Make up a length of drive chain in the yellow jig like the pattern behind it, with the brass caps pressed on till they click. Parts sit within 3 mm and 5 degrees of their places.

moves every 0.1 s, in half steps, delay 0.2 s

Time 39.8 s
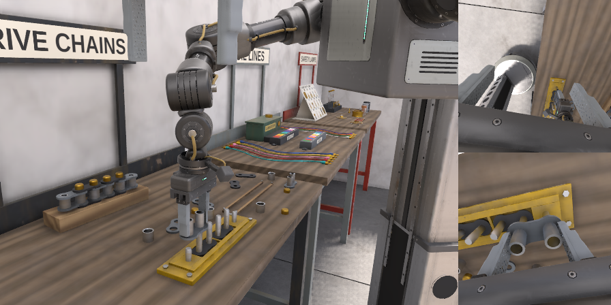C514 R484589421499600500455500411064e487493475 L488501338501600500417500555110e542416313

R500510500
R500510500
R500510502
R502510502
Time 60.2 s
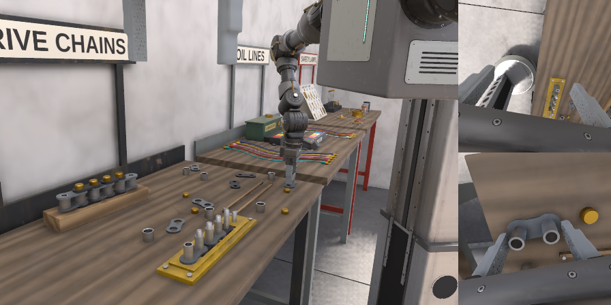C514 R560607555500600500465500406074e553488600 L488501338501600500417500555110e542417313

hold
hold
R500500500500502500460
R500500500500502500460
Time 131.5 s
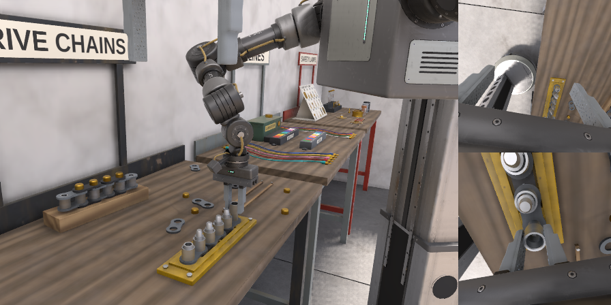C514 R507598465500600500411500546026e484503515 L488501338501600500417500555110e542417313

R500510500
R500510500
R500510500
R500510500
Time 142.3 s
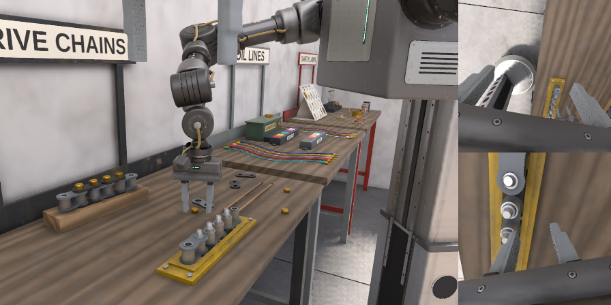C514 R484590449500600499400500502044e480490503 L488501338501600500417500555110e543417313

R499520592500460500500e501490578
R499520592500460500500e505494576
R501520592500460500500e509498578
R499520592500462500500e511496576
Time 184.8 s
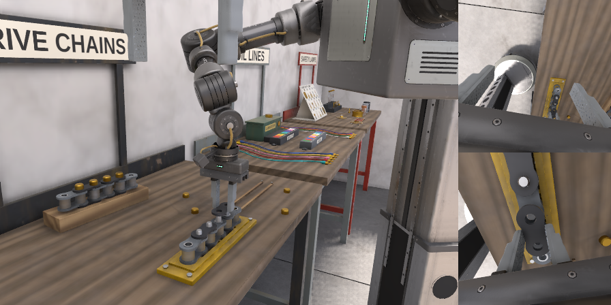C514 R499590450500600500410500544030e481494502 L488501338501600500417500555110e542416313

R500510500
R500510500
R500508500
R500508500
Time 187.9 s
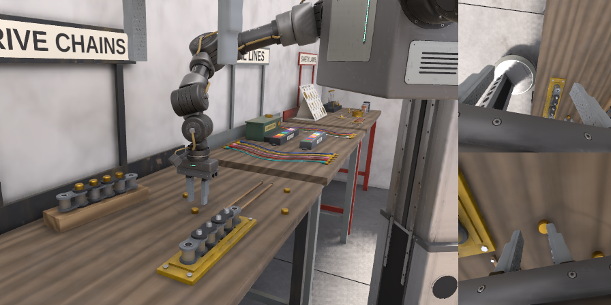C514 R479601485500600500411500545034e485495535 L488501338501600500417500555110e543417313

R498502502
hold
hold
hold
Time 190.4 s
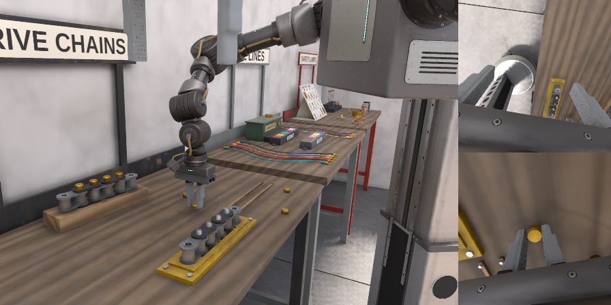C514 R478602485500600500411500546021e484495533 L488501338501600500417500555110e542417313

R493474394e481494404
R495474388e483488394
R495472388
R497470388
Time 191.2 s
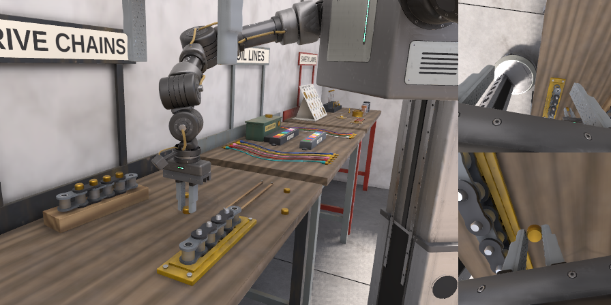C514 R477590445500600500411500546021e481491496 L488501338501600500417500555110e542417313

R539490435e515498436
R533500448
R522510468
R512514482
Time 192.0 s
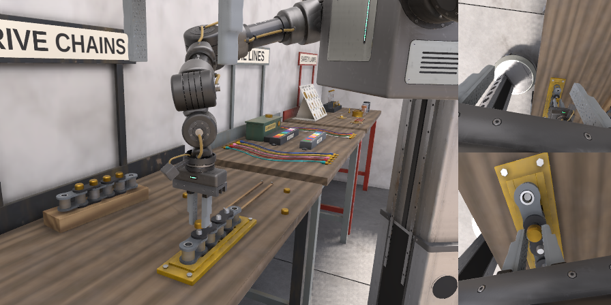C514 R486589426500600500411500546021e485493480 L488501338501600500417500555110e542417313

hold
R500502500500498500500
R500506500
R500510500
R500510500
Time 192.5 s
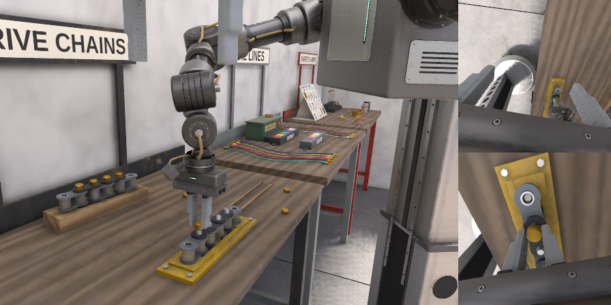C514 R486590425500600500411500545021e485493479 L488501338501600500417500555110e542417313

R500510502
R500510502
R500510502
hold
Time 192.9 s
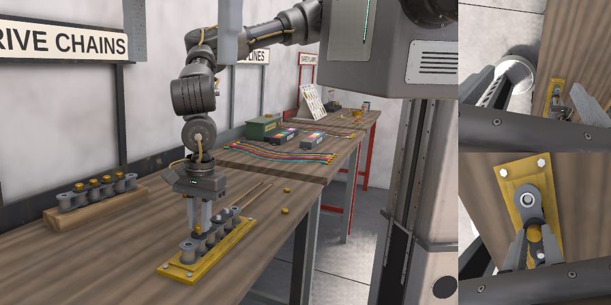C514 R486592426500600500411500545021e486495479 L488501338501600500417500555110e542417313

hold
hold
R500498500500500500511
hold
hold
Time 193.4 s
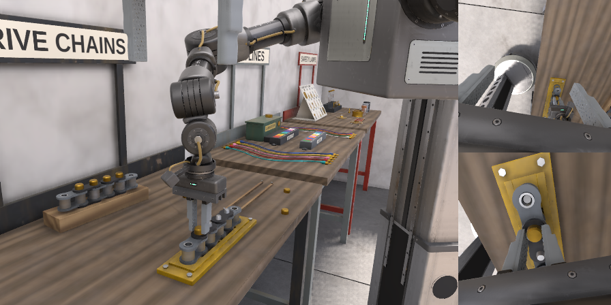C514 R486593426500600500411500545021e486495479 L488501338501600500417500555110e542417313

hold
R502494500
R500482500
R500478500
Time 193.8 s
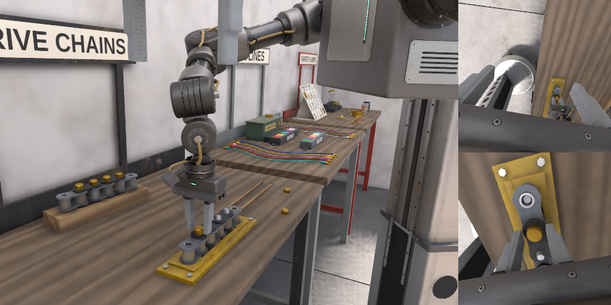C514 R486592426500600500411500545032e486495479 L488501338501600500417500555110e542417313

hold
hold
hold
R500500500500500500479
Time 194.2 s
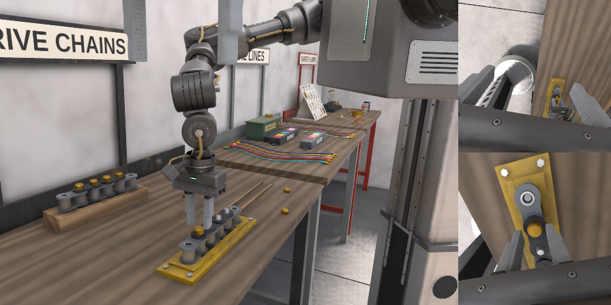C514 R486590426500600500411500545032e485493480 L488501338501600500417500555110e542417313

hold
hold
hold
hold
R502508500
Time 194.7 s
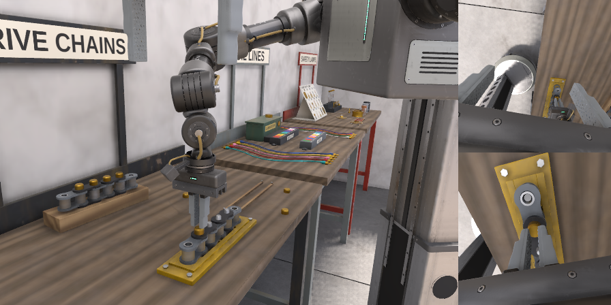C514 R486590426500600500411500545011e485493480 L488501338501600500417500555110e542417313

R502518500
R500524502
R500524502
R498524502
hold
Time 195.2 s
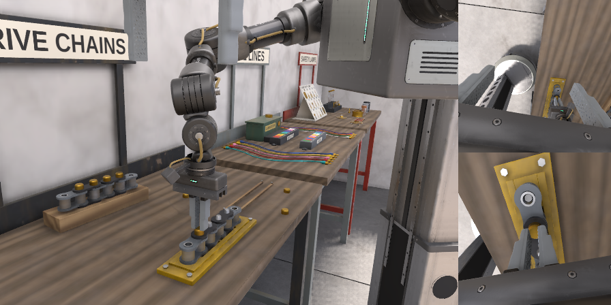C514 R486591425500600500411500545011e486494479 L488501338500600500417500555110e542416313

hold
R500508502
R502494504
R512482516
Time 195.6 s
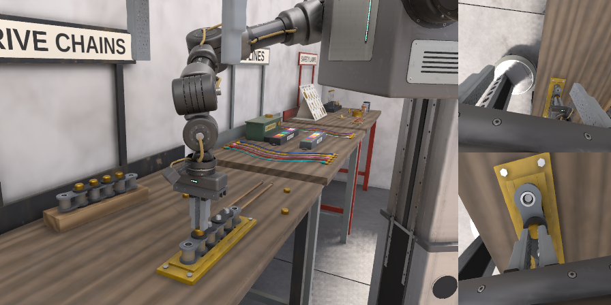C514 R486591425499600500411499545011e486494479 L488501338500600500417500555110e542417313

R526472530500500500523e484478534
R547480553
R561492569
R571502579
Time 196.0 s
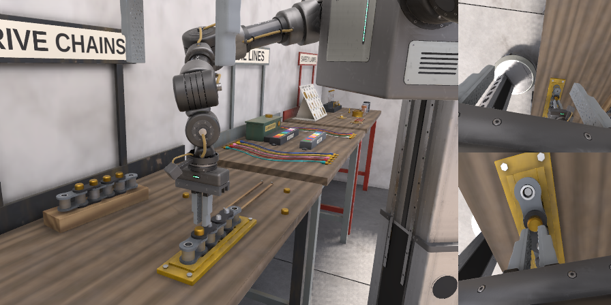C514 R490588429500600500411500545011e483492485 L487501338501600500417500555110e543417313

R573506583e493514560
R575508585e491496548
R577510587e493496540
R577514585e499514540
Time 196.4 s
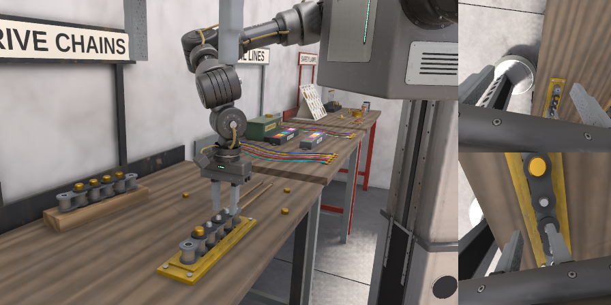C514 R504588445499600500411500545034e481494496 L488501338501600500417500555110e543417313

R579522583e505534542
R575528583e511544540
R575532583e513550540
R573530581e519554538
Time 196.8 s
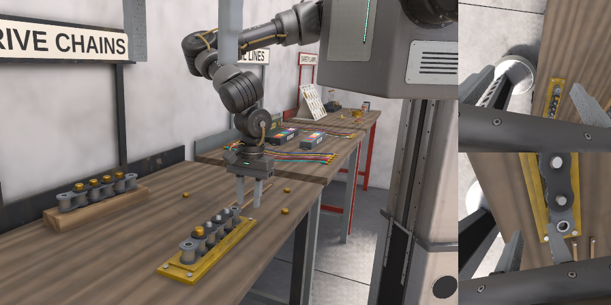C514 R519591462500600500411500545034e482499504 L488501338501600500417500555110e542417313

R573530581e521554542
R569528575e525554540
R563524569e529556546
R551520557
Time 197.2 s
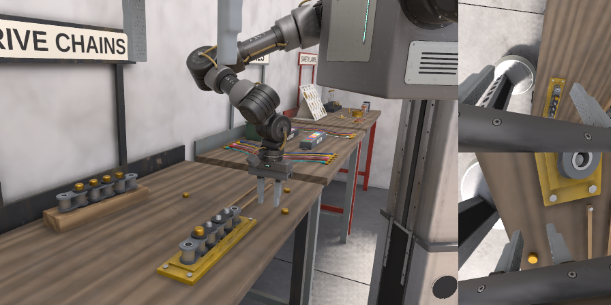C514 R534597478500600500411500545034e487510512 L488501338501600500417500555110e542417313

R539516545
R528512530
R518508520
R510504510
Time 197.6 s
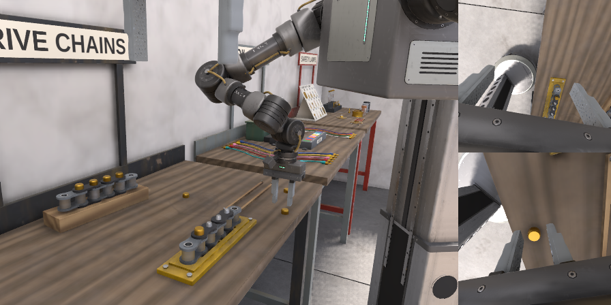C514 R544601489500600500411500545034e492518519 L488501338501600500417500555110e543417313

hold
R500500500
hold
hold
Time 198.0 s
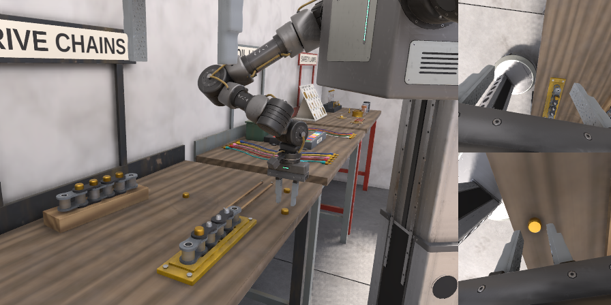C514 R545602491500600500411500545034e492519521 L488501338501600500417500555110e543417313

hold
R500516500500502500500
R500532500
R500536502
R500528502e523522544
hold
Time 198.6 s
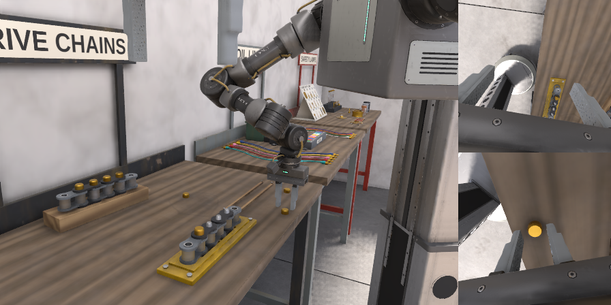C514 R545607491500600501411500546034e495521525 L488501338501600500417500555110e542417313

hold
R500500498
R500500498500500500465
hold
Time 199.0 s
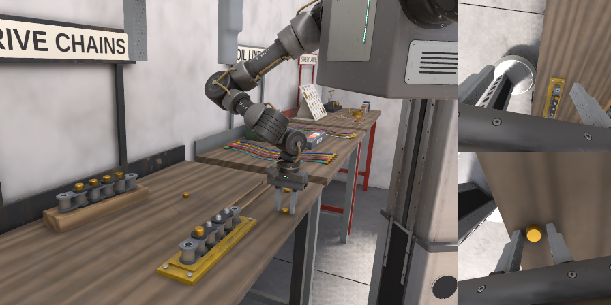C514 R545609491500600500411500546034e497523529 L488501338501600500417500555110e542417313

hold
hold
hold
hold
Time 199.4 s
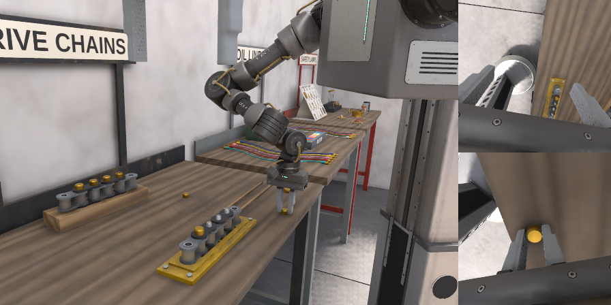C514 R545609491500600500411500546021e497523529 L488501338501600500417500555110e542417313

hold
R500484500
R496468500
R482460498
R464462496
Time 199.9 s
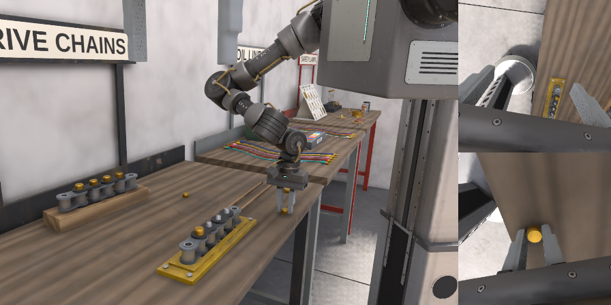C514 R545607491500600500411500546021e496522527 L488501338501600500417500555110e542417313

R436468491
R410478489
R394482489
R388484487e481438544
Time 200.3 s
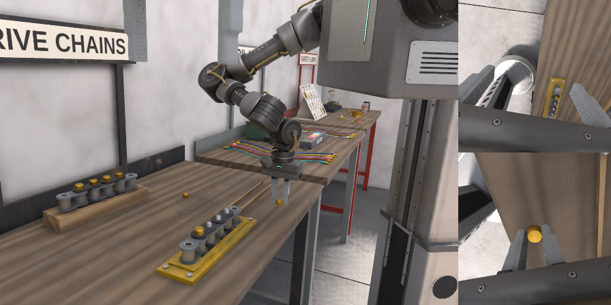C514 R536600489500600500411500546021e490512529 L488501338501600500417500555110e542417313

R386482484e482440530
R386482480e484448516
R392482467e482458494
R401482451e478464468
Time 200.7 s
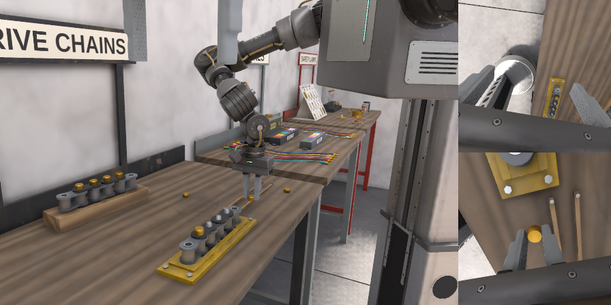C514 R514596487500600500411500546021e487500536 L488501338501600500417500555110e543417313

R417482429e475472440
R429482413e475476422
R439482403
R445482399
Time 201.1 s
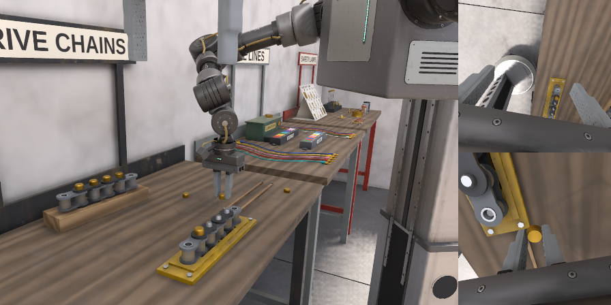C514 R495593476500600500411500546021e482494526 L488501338501600500417500555110e542417313

R459482397
R473482396
R501482402
R523486412
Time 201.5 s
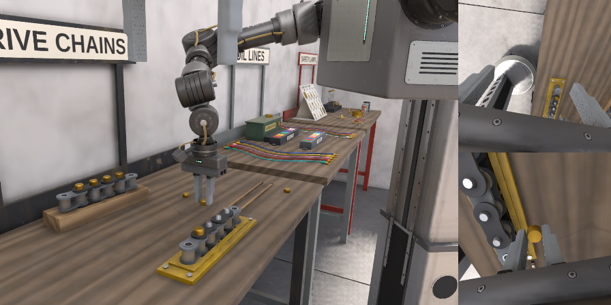C514 R485589455500600500411500546021e480492506 L488501338501600500417500555110e542417313

R535494430e509500430
R531502446
R522510466
R512514482
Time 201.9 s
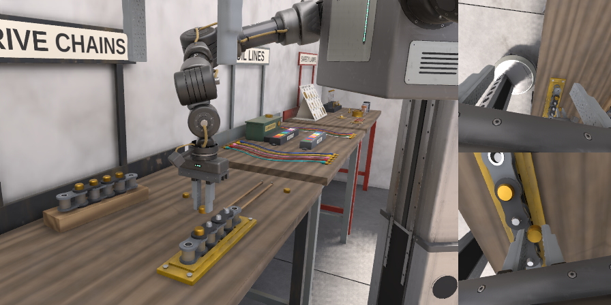C514 R489587439500600500411500546021e482492492 L488501338501600500417500555110e542417313

R504510494
hold
hold
hold
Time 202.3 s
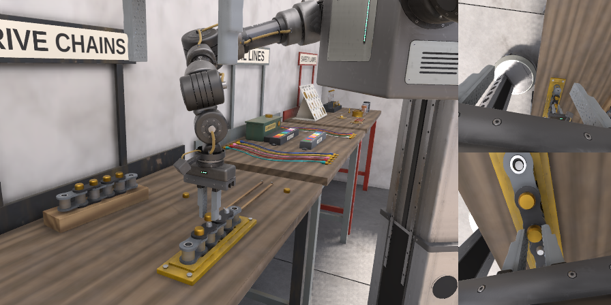C514 R491589435500600500411500546021e483494489 L488501338501600500417500555110e542417313

R502500500
R502504500500498500500
R500508502
R500510502
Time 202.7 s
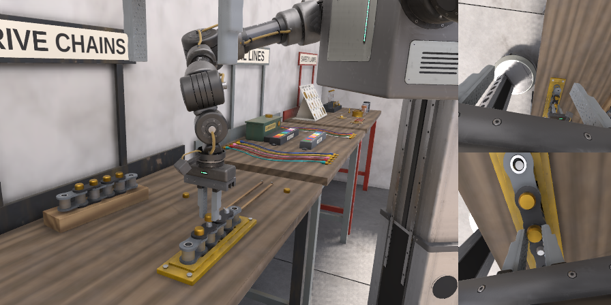C514 R491590435500600500411500546021e483494489 L488501338501600500417500555110e542417313

R500512500
R500512500
R500510500
hold
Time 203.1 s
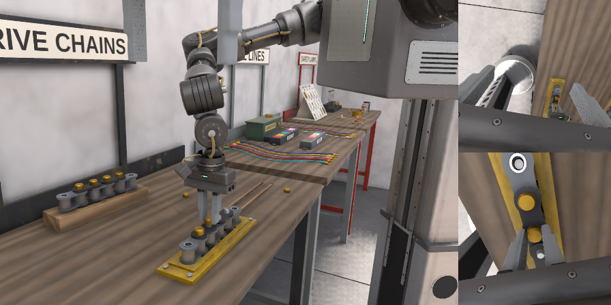C514 R491592435500600500411500545021e483496489 L488501338501600500417500555110e542417313

hold
hold
R500500500500500500511
hold
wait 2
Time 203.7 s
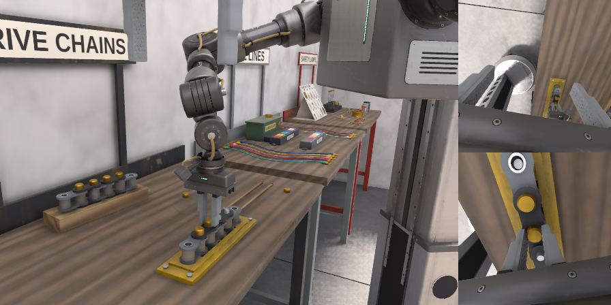C514 R491593435500600500411500545021e483496489 L488501338501600500417500555110e542417313

hold
hold
R502492500
R502480500
R500478500
